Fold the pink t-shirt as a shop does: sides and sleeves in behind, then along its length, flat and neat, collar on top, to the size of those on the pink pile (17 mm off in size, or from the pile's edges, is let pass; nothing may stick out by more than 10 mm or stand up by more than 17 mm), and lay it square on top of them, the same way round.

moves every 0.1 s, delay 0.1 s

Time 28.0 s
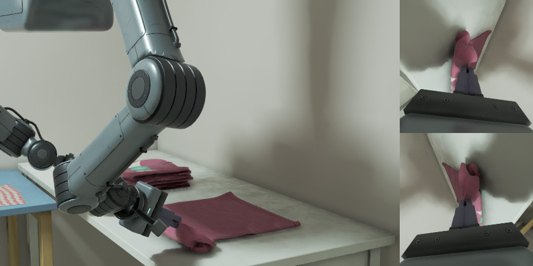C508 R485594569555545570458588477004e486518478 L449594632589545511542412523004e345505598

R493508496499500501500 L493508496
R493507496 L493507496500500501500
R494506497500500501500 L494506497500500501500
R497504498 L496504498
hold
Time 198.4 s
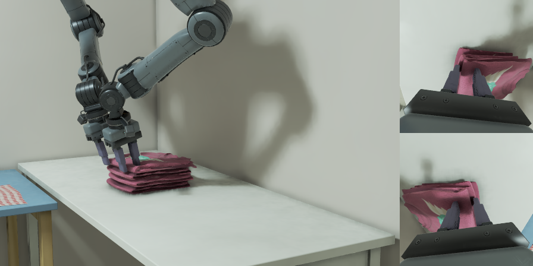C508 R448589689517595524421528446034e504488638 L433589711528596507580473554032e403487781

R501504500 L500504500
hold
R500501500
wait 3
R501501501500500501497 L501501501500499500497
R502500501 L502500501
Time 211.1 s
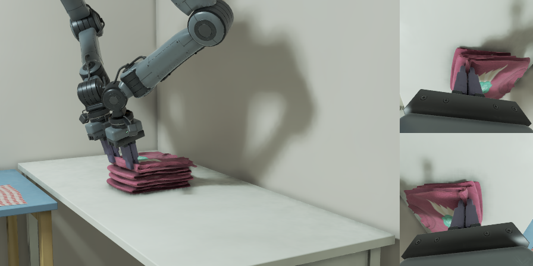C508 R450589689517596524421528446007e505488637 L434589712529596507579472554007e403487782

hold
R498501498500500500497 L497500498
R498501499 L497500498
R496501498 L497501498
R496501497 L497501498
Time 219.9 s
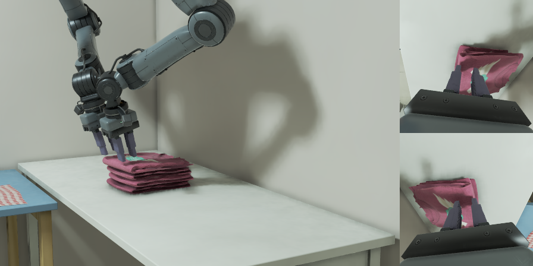C508 R446582687517595525421528446026e505488633 L431582710529596507579472554026e400486784

R505496507498501502500 L502496506499500502540
R507496509497501502500 L502495508499500502540
R508496510497500502500 L502494508498500502540
R510496511497500503500 L503493509498500502540
R510496513497500503500 L503493511498500502528
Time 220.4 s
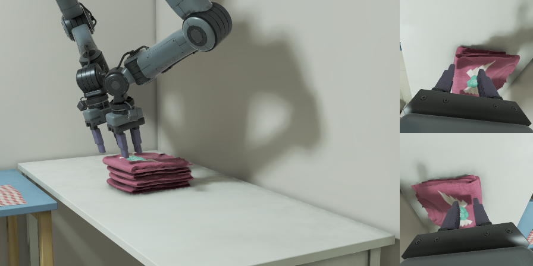C508 R450580692513597520420522445032e503491628 L432579713525597504580476555059e395485786

R510496513497500503500e493505503 L503493511498500503500
R510496515497500504500e495504508 L503493512498500503500
R511497515496501504500e494504511 L504493513498500503500
R511498515496501504500 L504493513497500503500
R511499517496500504500 L504493512497500503500
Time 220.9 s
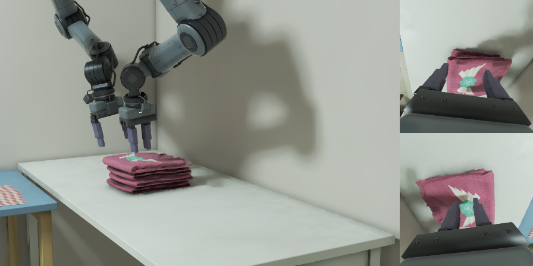C508 R455578699506599514418513444032e499493629 L434575720520598500582483555080e388483790

R513500518495500504500 L505493512498500503500e502493506
R513501520495500504500 L506493512498500503500
R513503521496500504500 L506493513498500503500
R513504521496500505500 L505494513497500503500
R513504521495500505500 L506494512497500503500
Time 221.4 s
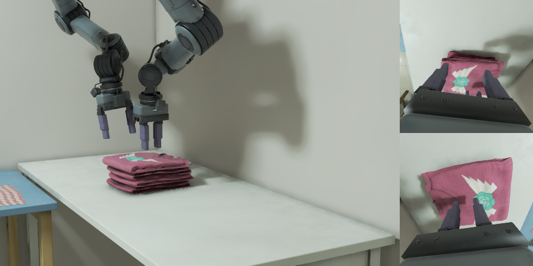C508 R462579710498600505417502444032e498493640 L436571726515599496582490556080e388479793

R511505519495500505500 L507494512498500502500
R509506516496500504500 L506494512498500502500
R506506510497500503500 L505495511498500503500
R503506506498500503500 L506495511499500503500
R502507504 L507496510499500502500
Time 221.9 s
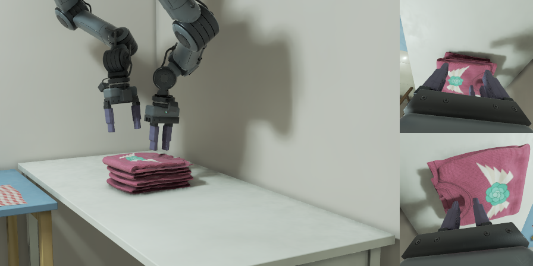C508 R467581718491600498418491444032e496491652 L439568732511599491583496556080e388475796

R501507502 L506496510498500502500
R500507502 L505496510498500502500
R500507502 L505497509498500502500
R500507501 L505498508
R500507500 L505497507499500501500
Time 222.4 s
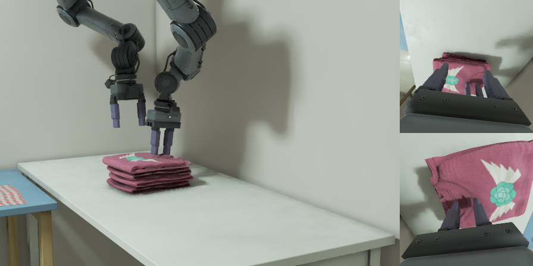C508 R467586719489599497418489444032e494491654 L443566738507599488583501556080e389472798

R500507500 L505497506499500502500
R501506500 L505498505499500502500
hold
R500501500 L500500501
hold
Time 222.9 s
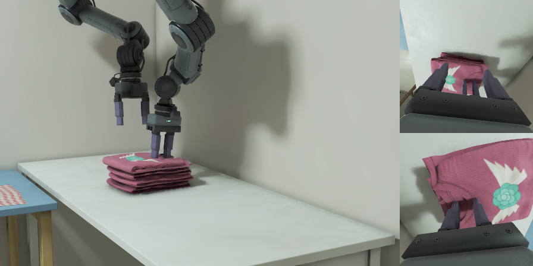C508 R468588720489599497418489444032e493491655 L445565741504599486583504556080e391471798

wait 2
R500501500
R500502500
R500502500499500500500
hold
R500501500
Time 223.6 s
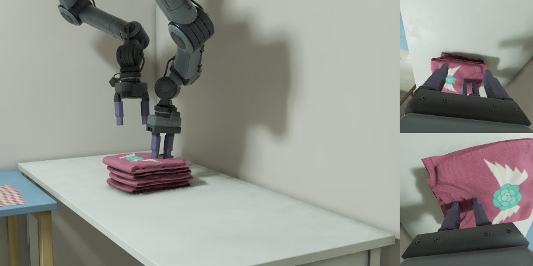C508 R468589719489599497418489444032e493492655 L445565741504599486583504556080e391471798

R500502500
hold
R499502500
R500502500
R500502500
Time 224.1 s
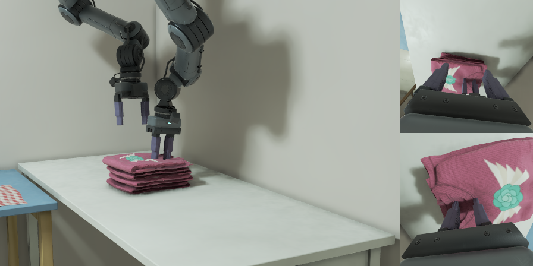C508 R468590719489599496418489444032e492492656 L445565741504599487583504556080e391471798

R501502500
R501502500
R502502501
hold
R503501501
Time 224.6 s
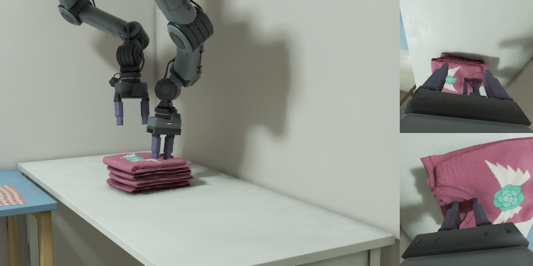C508 R468590720489599496418489444032e492492656 L445565741504599486583504556080e391471798

hold
R503501501
R503501501 L500500500
R504502502
hold
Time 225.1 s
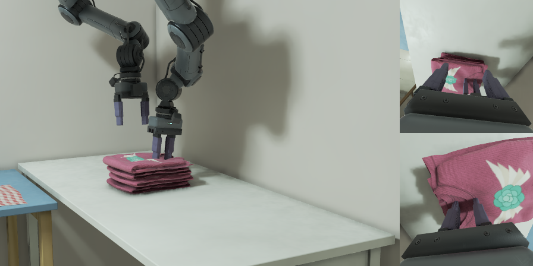C508 R468590720489599496418489444032e492491656 L445565741504599486583504556080e391471798

R504502501
R504501501
R504501501
R504502501
hold
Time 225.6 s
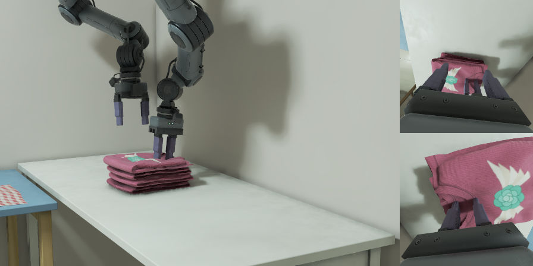C508 R469590721489599496418489444032e492491657 L445565741504599486583504556080e391471798

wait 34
R503501501
R504501501
R504502501
hold
R504501500
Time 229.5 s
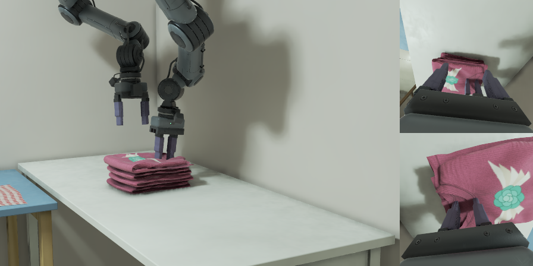C508 R470590721489599496418489444032e492491657 L445565741504599486583504556080e391471798

R504501501
R504501501
hold
R504501501
hold
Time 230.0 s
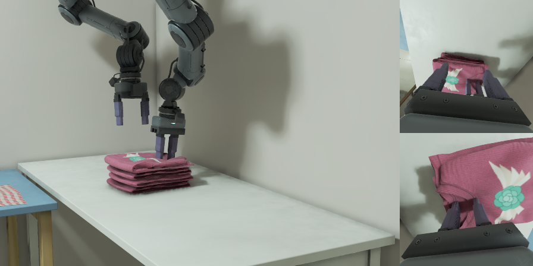C508 R471590721489599496418489444032e492491657 L445565741504599486583504556080e391471798

R504501500
R503502500
hold
hold
hold
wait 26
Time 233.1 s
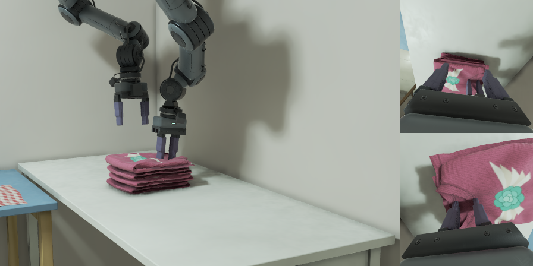C508 R472590721489599496418489444032e493490658 L445565741504599486583504556080e391471798

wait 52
R501499500
R501497500
R502495500
R501492499
R500490499
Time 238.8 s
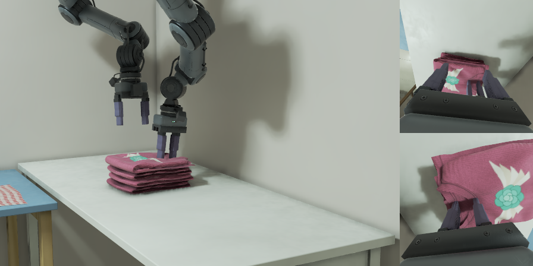C508 R472589721489599496418489444032e493490657 L445565741504599486583504556080e391471798

R500488500
R500485499
R501482497
R502481493
R503481491
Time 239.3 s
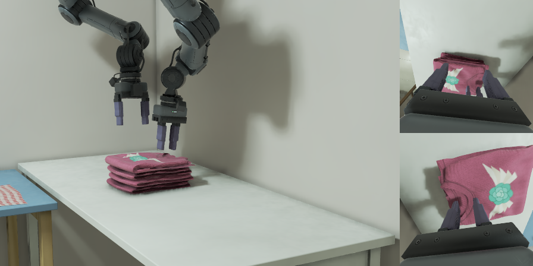C508 R472581721489599497418489444032e496489655 L445565741504599486583504556080e391471798

R504482485e517492487
R505483478500500500500e524485484
R507485471e527482479
R507486468500500500500e527480476
R507487465e527479475
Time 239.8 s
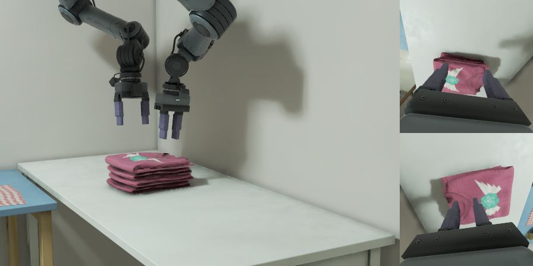C508 R475571709490599497418490444032e506484647 L445565741504599486583504556080e391471798

R507489464500500500500e525477475
R507491466e520479476
R506492472e513486477
R503496483e506494485
hold
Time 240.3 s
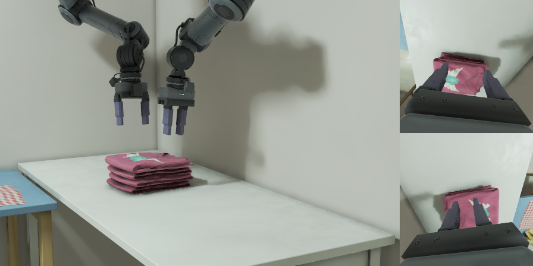C508 R479565691490599497417490444032e518473633 L445565741504599486583504556080e391471798

hold
hold
hold
hold
R497503503501500500540 L502503496500500500512
R495506506501500499540 L504507492501500500500
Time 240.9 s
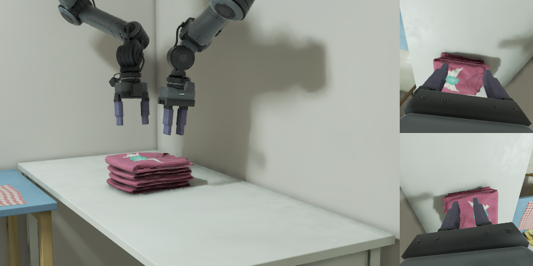C508 R479565691490599497418490444032e519473632 L445565741504599486583504556080e391471798

R493509506501500499540 L505510489
R492510508502500499540 L506510489502500500500
R492512508502500499540 L506511488
R492512508502500498532 L506512487502500500500
R493513508502500498500 L506513488502500500500
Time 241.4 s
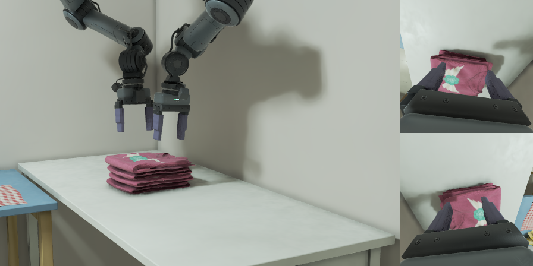C508 R475570695491600500417493444075e516476635 L448570735504599489583503556092e396476794

R493513507503500499500 L506514489502500500500
R494513506503500498500 L505514491502500501500
R495513504502500498500 L504514492502501501500
R497514504502500499500 L503513494
R498514503 L502513496501500500500
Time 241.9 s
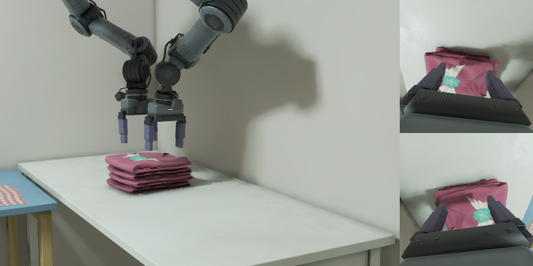C508 R472578699495600504417498444093e512480637 L451578730503600493583502556092e402481788

R498512502 L501513497
R498512502 L501512498
R498511501 L501511498
R499510500 L501510498
R500509500 L500509499
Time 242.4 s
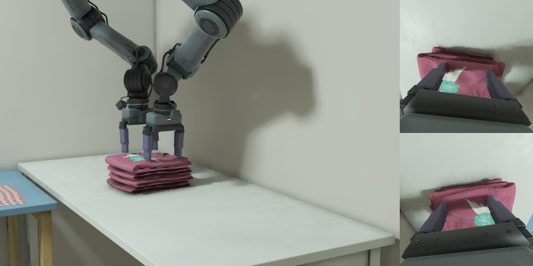C508 R471584700495600505417499444093e509483638 L451584728503600493583501556092e404484784

R500507500 L500507500
hold
R500501500
L501500500
hold
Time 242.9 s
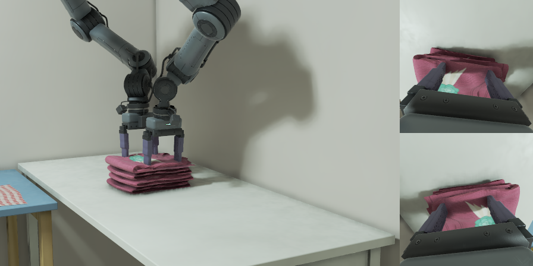C508 R471588700495600505417499444093e508484638 L451588728503600493583501556092e404485783

hold
L500500500
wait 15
R500501500 L500501500
hold
hold
hold
hold
hold
R500501500 L500501500
R501501501 L501501500
R501500501
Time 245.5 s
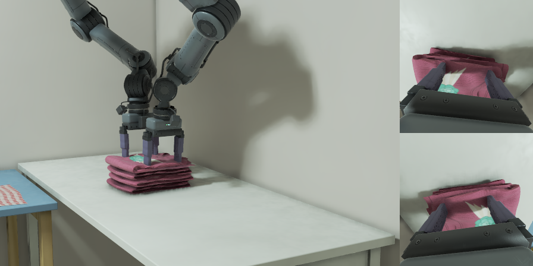C508 R471588700495600505417499444093e508484638 L452588728503600493583501556092e404485783

R502500501 L502500501
R502501500
R502501500 L502501501
R502501500 L501501501
R502501501 L501500501
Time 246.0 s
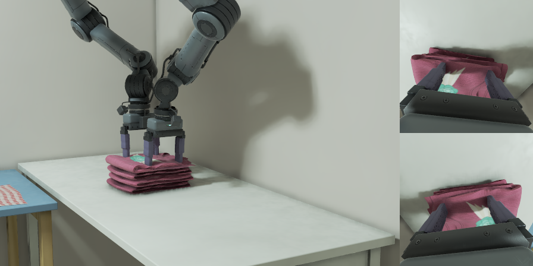C508 R471588700495600505417499444093e508484638 L452588728503600493583501556092e404485783

R502501501 L502500501
R502501501 L502501501
R502501500 L502501501
R502501501 L501501501
R502501501 L501501501
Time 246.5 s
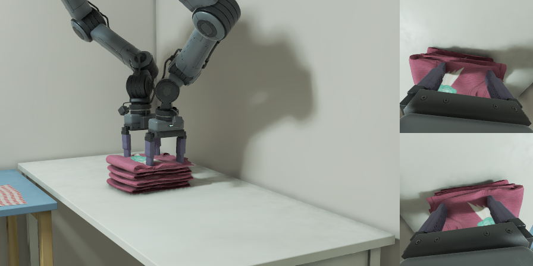C508 R472589700495600505417499444093e508484638 L453588729503600493583501556092e404485783

R502501501 L501502501
hold
R501500500 L501501501
hold
hold
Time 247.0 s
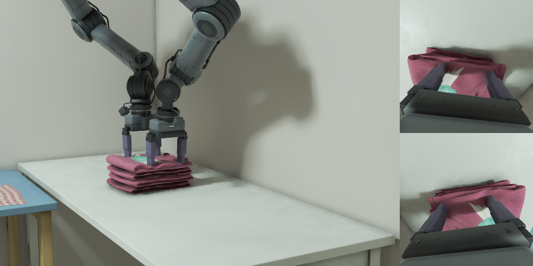C508 R473589701495600505417499444093e508484638 L453589729503600493583501556092e405485782

L500500500
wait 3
R500501500499500501500 L500501500499500501500
R500501500498500503500 L500501500498500502500
R500500500498500503500 L500501500498500503500
R500500500498500503500 L500502500498500503500
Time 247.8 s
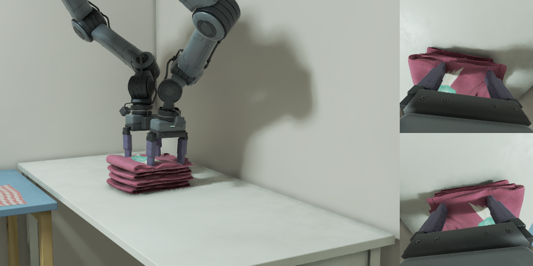C508 R473589701492600504417496444093e508484639 L453589729501600492583504556092e405485782

R500500499498500503500 L500501500498500503500
R500501500
L499502499
hold
hold
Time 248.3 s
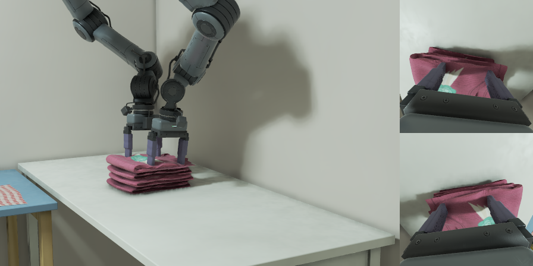C508 R473589701489599502418492444093e508484640 L453589729498599490583507556092e406485782

R500502499
hold
R500501499 L500502500
R501501500
R502501500 L501501500
R502501500 L501501501
L501502501
R503502501499501500500 L502502501
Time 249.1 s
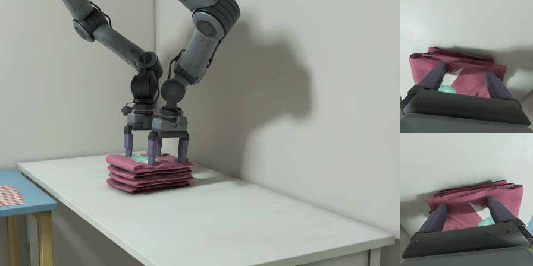C508 R473589701489599502418492444092e508484640 L454589729498599490583507556091e406485782

R503501501 L502501501
R503501501 L502501502
R503501500 L502501501
R503501501 L502501501500499501500
L503501501
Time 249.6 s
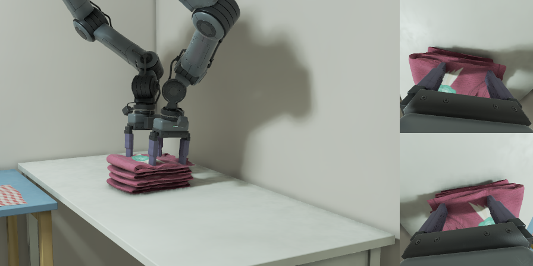C508 R474589701489599501417492444092e508484640 L454589729498599490583507556091e407485782

R503501501 L503501502
hold
hold
hold
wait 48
R501499500 L501500501
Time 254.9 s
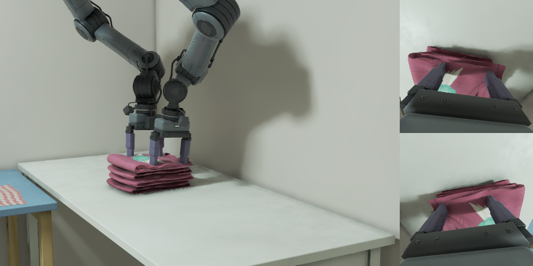C508 R475589701489599501417492445092e508484640 L455589730497599490582508556091e407485781

R501496500 L501498501
R501494500 L501495500
R500492500 L500493500
R500490500 L500491500
R500489500 L500489500
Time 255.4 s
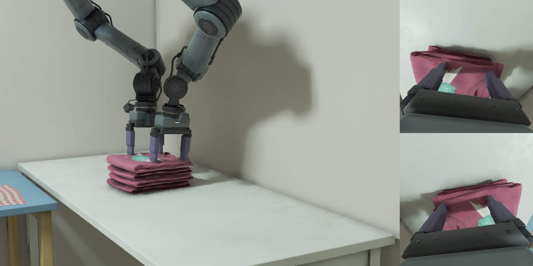C508 R475586701489599501417492445093e509483640 L455586730497599490582508556092e407485782

R500487499 L499487500
R499485497 L496485501
R499484494501500500500 L494484501
R498484492 L493484501499500499500
R498485490502500500500 L491485501499501498500
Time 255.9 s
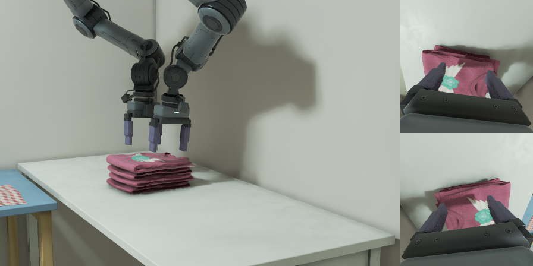C508 R474579700490599502417492445093e512480637 L454579730498599490582508556092e406482785

R497486491502500499500 L489486502500501498500
R497487489502499499500 L489487501500500498500
R497488489502499500500 L490488501500500498500
R497490489502500500500 L490490501500500498500
R497492491 L491492500
